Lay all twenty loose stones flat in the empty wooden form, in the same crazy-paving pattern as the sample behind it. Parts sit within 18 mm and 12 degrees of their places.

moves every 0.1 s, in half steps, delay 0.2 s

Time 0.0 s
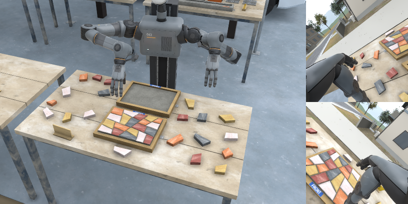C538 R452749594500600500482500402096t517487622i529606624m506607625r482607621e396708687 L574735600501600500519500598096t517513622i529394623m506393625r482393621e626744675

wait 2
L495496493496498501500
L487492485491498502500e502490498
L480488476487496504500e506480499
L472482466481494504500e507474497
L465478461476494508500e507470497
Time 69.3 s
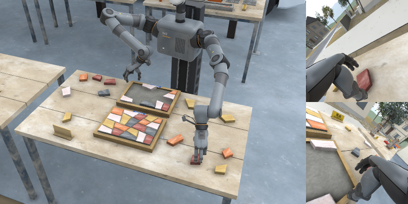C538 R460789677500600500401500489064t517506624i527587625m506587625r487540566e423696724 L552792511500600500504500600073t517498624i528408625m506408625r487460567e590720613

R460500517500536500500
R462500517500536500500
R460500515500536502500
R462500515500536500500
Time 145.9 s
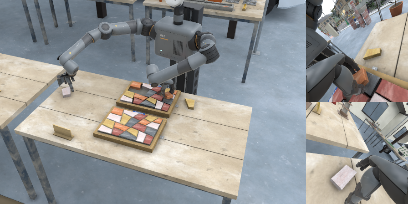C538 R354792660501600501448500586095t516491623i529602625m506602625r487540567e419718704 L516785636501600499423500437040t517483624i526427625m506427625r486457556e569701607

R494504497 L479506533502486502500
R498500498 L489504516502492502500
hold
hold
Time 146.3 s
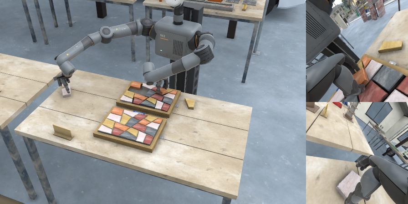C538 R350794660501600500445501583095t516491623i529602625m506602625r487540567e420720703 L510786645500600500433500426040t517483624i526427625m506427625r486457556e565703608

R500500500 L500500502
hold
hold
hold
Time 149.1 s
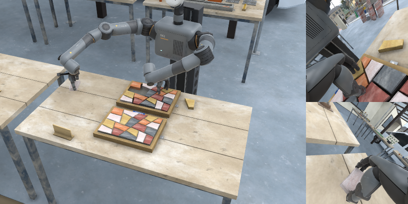C538 R369786659499600500479500598077t517501624i528595625m506595625r487542557e419713706 L514788645500600500427500431055t517490624i527418625m506419625r487458559e567703607

R569498499500538498500 L553500480500532500500t500503500i500496500r500501505
R570496497500538498500 L553498478500534500500i500499500m500499500
R570498497500538498500 L553498478500534498500
R568500497500538498500 L553500480500534498500
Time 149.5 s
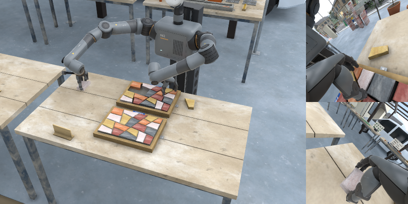C538 R383786658500600500508500600077t517501624i528595625m506595625r487542557e418712707 L525788640499600500413500451070t517497624i528410625m506410624r487460566e573700607

R567498499500538498500 L555500480498534500500
R570496497500538500500 L555500478498532500500
R570498497500538500500 L553500478500532498500e535482507
R567498499498538498500 L553500478500534498500e535478509
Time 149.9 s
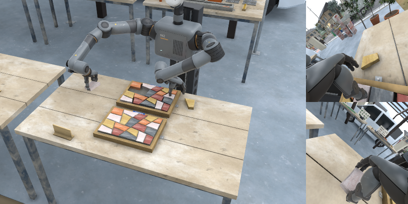C538 R398786658499600500535500594077t517501624i528595625m506595625r487542557e417713711 L537788635500600500403500475070t517497624i528410625m506410624r487460566e581698607

R567498499498538498500 L553500480500534500500e541482510
R568498497500538498500 L551506479500532500500e541492508
R568498497500538498500 L551516479500530498500
R568498497498538498500 L542520484498526498500
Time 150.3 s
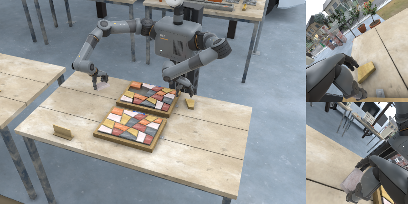C538 R413786658499600500561500580077t517501624i528595625m506595625r487542557e416713715 L549789630499600501400499501070t517497624i528410625m506410624r487460566e591694609

R568498497498538498500 L533520488498520500500
R565498498500538498500 L520512492500512500500
R567498499500538498500 L511506498500506500500
R568498497498538500500e497492526 L504504499
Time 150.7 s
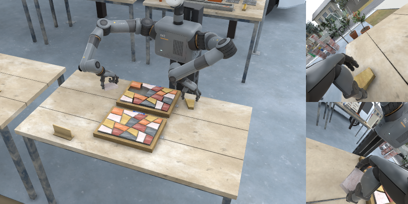C538 R428786657500600501581500559077t517501624i528595625m506595625r487542557e415714720 L556793627500600500401500516070t517497624i528410625m506410624r487460566e596695610

R568498497498538500500e498492522
R567498499498538498500e499490524
R567498499498538498500e499492524
R568498497498538498500
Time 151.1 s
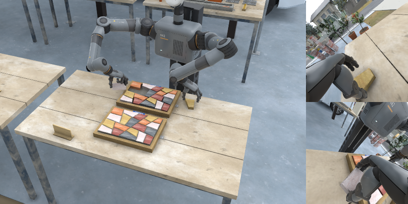C538 R442786657499600500594500534077t517501624i528595625m506595625r487542557e414712726 L556793627500600500401500517070t517497624i528410625m506410624r487460566e596695610

R566498496500538498500
R565500498500536500500
R564498498498534500500
R553502498498530500500
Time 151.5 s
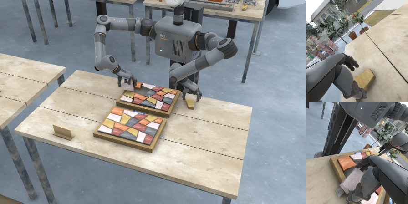C538 R457786656499600501600500506077t517501624i528595625m506595625r487542557e414711730 L556793627500600500401500517070t517497624i528410625m506410624r487460566e596695611

R541504498498522500500
R525506499498514498500
R512504500500508498500
R504502501
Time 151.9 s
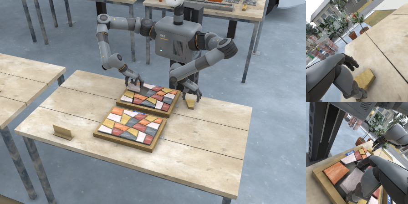C538 R466787656500600500599500489077t517501624i528595625m506595625r487542557e414711732 L556793627500600500401500517070t517497624i528410625m506410624r487460566e596695611

hold
hold
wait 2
R502504502 L500514500500502500500t500496500i499505500m500505500
R502508502498500500500 L502528502
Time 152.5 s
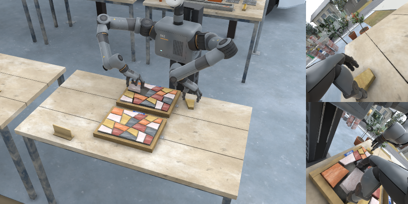C538 R466788656500600501599500487077t517501624i528595625m506595625r487542557e414711732 L556793627500600500401500517070t517497624i528410625m506410624r487460566e596695611

R502510502 L502530500i499505500m500505500
R500512500 L500522500t500497500i499505500m500505500
R500518500 L500514500t500497500i500505500m500505500
R500520502 L500506500t500497500i500505500m500505500
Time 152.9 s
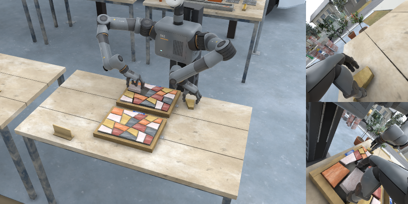C538 R467790656500600500599500487077t517501624i528595625m506595625r487542557e414712732 L556798627500600500402500518061t517493624i527416625m506415624r487460566e594698609

R497516504 L500504500t500496500i500505500m500505500
R495512503 Lt500496500i500505500m500505500
R493506503 Lt500496500i500505500m500501500
R491502504 Lt500496500i500501500m500499500
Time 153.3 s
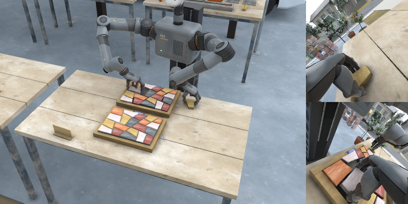C538 R466794657500600500599500487077t517501624i528595625m506595625r487542557e414714731 L556800627500600500402500518051t517489624i526422625m506422624r487460566e593699609

R491500504 Li500501500m500502500
R493500505 Lt501490499i500504499m500505499r500499498
R495500503 Lt501485498i499508499m500508498r500500497
Lt501485498r500500497
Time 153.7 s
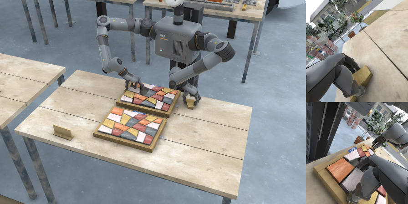C538 R464795657500600500599500487077t517501624i528595625m506595625r487542557e414714733 L556800627500600500402500518048t517487624i526423625m506423625r487460566e593699609

Lt501484498i499510499m500509498r500500497
Lr500500497
Lr500500497
Lt501483498r500500497
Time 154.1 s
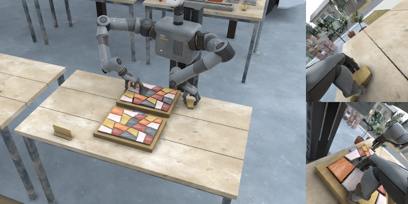C538 R464795658500600500599500487077t517501624i528595625m506595625r487542557e414714733 L556800627500600500402500518045t517486624i526425625m506424624r487460562e593699609

hold
Lr500499498
R500500500t500512500i500495500m500493500r500501500 L500498500
Rt500504500i500498500m500498500 L500484500
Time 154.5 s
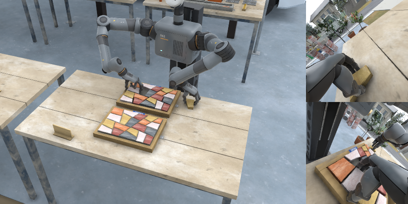C538 R464795658500600500599500487077t517501624i528595625m506595625r487542557e414714733 L556800627500600500402500518045t516486624i526425625m506424624r487460559e593699609

R500498500t500499500i500501500m500501500r500499500 L498466502r500499498
R500494502t500499500i500501500m500501500r500499500 L482452507500502500500
R500488502500500500500t500498500i500502500m500502500 L465446514500504500500e478472506
R500476502i500502501m500502500 L439450523500508500500
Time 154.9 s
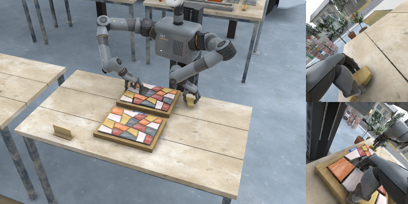C538 R464795658500600500599500487081t517499623i528596625m506596625r487542557e414714733 L555794628500600500402500518045t516486624i526425625m506424624r487458557e594696610

R497466504t500494500i500504500m500505500r500500502 L417458529500510500500
R486456511t500494500i500504500m500505500r500499505 L406476533500510500500
R467452522t500495500r500498506 L402490534500510500500
R445462540r500499506 L401498536500510500500
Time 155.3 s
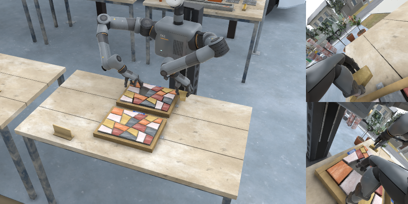C538 R464789658500600500599500487089t516495624i528600626m506600625r487542558e414712734 L541786632500600500403500524045t516486624i526425625m506424624r486458556e584692609

R428478555r500500505 L401500536500512500500t503483497r500499500e397510517
R419492562 L401500536500512502500e404510524
R417498561 L399498535500512502500e409512529
R431500552 L402498534502510502500e416514535
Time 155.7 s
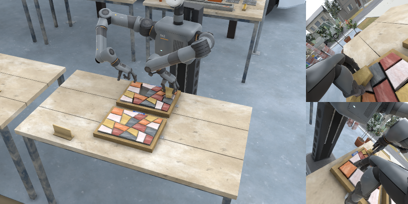C538 R448782669500600499599500487094t516492623i529602625m506602625r487540566e417706750 L517785641501600500406501533045t517486624i526425625m506424624r486457556e556696612

R448500537 L402498532502510502500
R469500523 L404498530500512502500
R484500511 L409498529500510502500
L424502526500508502500
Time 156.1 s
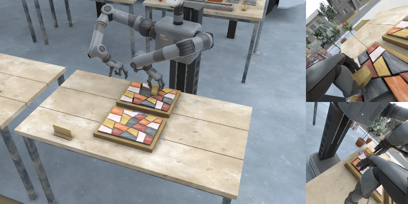C538 R436782678501600500599499487094t516492623i529602625m506602625r487540566e420704758 L495785649501600500409501541045t517486623i526425625m506424624r486457556e537699621

R500500502 L441506519500508502500
L465504512
L483502505
hold
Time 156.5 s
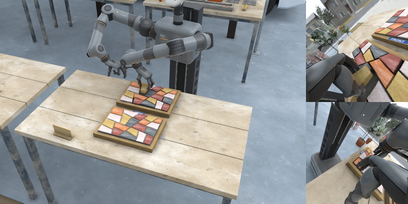C538 R435782679500600500599500487094t516492623i529602625m506602625r487540566e420704758 L482786653501600500411501545045t517486623i526425625m506424624r486457556e527703629

L500500500
hold
hold
L500498500
Lt501483498
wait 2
L500504498500502500500
L500510498
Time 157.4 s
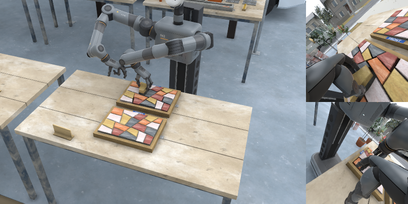C538 R435782679500600500599500487094t516492623i529602625m506602625r487540566e420704758 L481787654500600500411500545045t517486624i526425625m506424624r486457556e527703629

L502514498
L502512498
L500510498
L500510498
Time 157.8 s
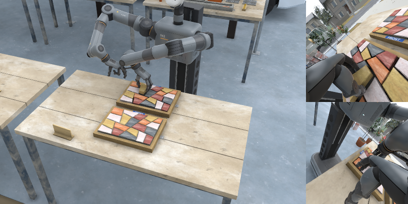C538 R435782679500600500599500487094t516492623i529602625m506602625r487540566e420704758 L481789653500600500411500546045t517486624i526425625m506424624r486457556e527705629

L500508498
hold
L500500500
hold
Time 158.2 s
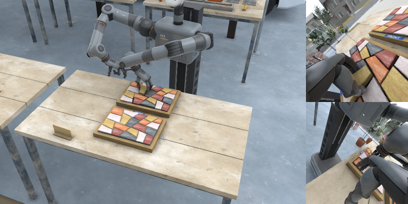C538 R435782679500600500599500487094t516492623i529602625m506602625r487540566e420704758 L481791653500600500411500546045t517486624i526425625m506424624r486457556e526706629

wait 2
Lt500491499i500504499m500504499
Lt501500500i500501500m500501500
L502494500t500501500i500499500m500499500
L504488499t500501500i500498500m500498500
L514476491t500502500i500497500m500497500
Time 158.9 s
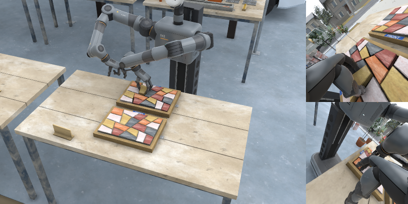C538 R435782679500600500599500487094t516492623i529602625m506602625r487540566e420704758 L481791653500600500411500546047t517488624i526424625m506424625r486457556e526706629

L530466481t500506500i501491500m500492500r500502504
L553462468t500511500i501487500m500487500r500503506
L572464457t500514500i502484500m500484500r500502507
L581476449t500516499i502483500m500483500r500500506
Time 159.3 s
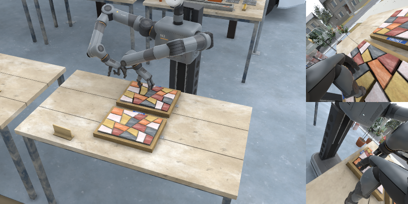C538 R435782679500600500599500487094t516492623i529602625m506602625r487540566e420704758 L486786650500600500411500546057t517492624i527418625m506418625r487458559e533700624

L586492447t500510499i501491500m500488500r500500504
L586500447i501495500
L586500445t500501500r500500501e583478471
L588500448r500500501
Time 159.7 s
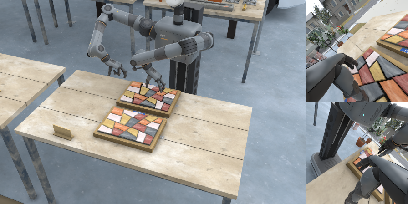C538 R435782679500600500599500487094t516492623i529602625m506602625r487540566e420704758 L504781639499600500411499546092t517508623i528400625m506399625r487460566e551694615

L588500448i500499500
L586500447
L586500447
L583500449
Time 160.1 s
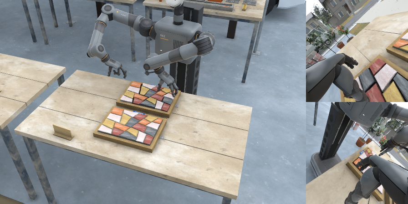C538 R435782679500600500599500487094t516492623i529602625m506602625r487540566e420704758 L522782627499600500411499546095t517509623i529397625m506398625r487460567e572691610

L579498452500500498500
L567498460e573492512
L553500469e555492513
L532500480
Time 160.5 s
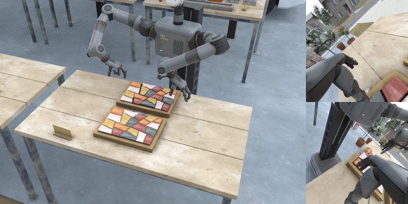C538 R435782679500600500599500487094t516492623i529602625m506602625r487540566e420704758 L540781616499600501411499546095t517509623i529397625m506398625r487460567e592689612

L514500489
L505500495
hold
hold
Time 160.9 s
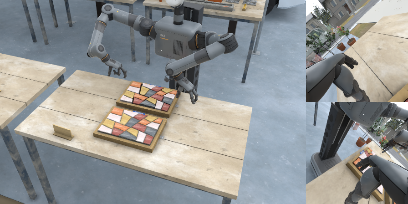C538 R435782679500600500599500487094t516492623i529602625m506602625r487540566e420704758 L546782612500600500411500546095t517509623i529397625m506398625r487460567e597689613

hold
hold
hold
hold
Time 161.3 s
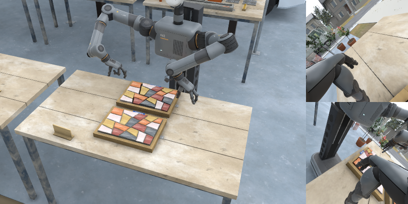C538 R435782679500600500599500487094t516492623i529602625m506602625r487540566e420704758 L546781612500600500411500546095t517509623i529397625m506398625r487460567e597689613

hold
hold
hold
hold
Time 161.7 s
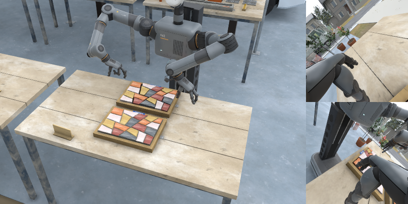C538 R435782679500600500599500487094t516492623i529602625m506602625r487540566e420704758 L546781612500600500411500546095t517509623i529397625m506398625r487460567e597689613

done
